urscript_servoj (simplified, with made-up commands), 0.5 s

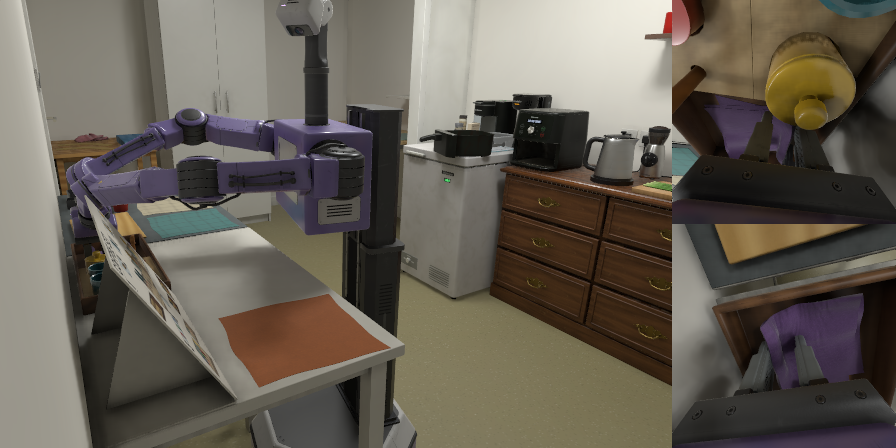R joints 103 21 56 63 -42 -81 -43, 633 -167 31, 3 1 -100, -98 -19 -4, 30. L joints 91 0 74 51 -49 -68 -15, 618 -91 37, 11 -37 -92, 98 19 4, 30. Torso joints 659. Base. Camera 412 1187 503, -32 -90 -31, -94 33 1
right: servoj([1.7963, 0.3609, 0.9737, 1.1015, -0.7386, -1.4163, -0.7524])
right: rq_move(173)
left: servoj([1.5929, 0.0012, 1.2847, 0.8899, -0.8570, -1.1807, -0.2673])
left: rq_move(173)
set_torso([0.659])
set_base([0.000, 0.000, 0.0000])

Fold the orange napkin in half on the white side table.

right: servoj([1.8215, 0.4192, 0.9721, 1.2170, -0.9024, -1.2415, -0.7286])
left: servoj([1.6394, 0.0304, 1.2162, 0.9997, -1.0034, -1.0304, -0.2313])
